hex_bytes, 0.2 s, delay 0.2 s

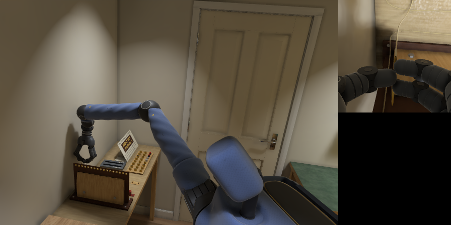R -480 867 1396, -6 98 -20, 98 2 -18, 0, tips 0 -9 159, 15 8 160, -15 8 160. Base. Camera 1073, 2 33 94, 100 -7 0

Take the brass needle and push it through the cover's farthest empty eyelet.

7FD80C7F780E80E80CFFF8008008008008008008008008007FE8027FD
